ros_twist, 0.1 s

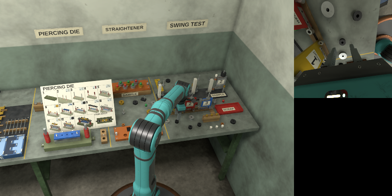R 464 -256 67, -1 1 -100, -100 -5 1, 42. Base. Camera -709 157 1300, 73 -13 -67, -15 -99 3

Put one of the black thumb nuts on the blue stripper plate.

twist: {linear: {x: 0.000, y: 0.000, z: 0.000}, angular: {x: 0.00, y: 0.00, z: 0.00}}
gripper: {position: 0.042}
cmd_vel: {linear: {x: 0.000, y: 0.000}, angular: {z: 0.00}}
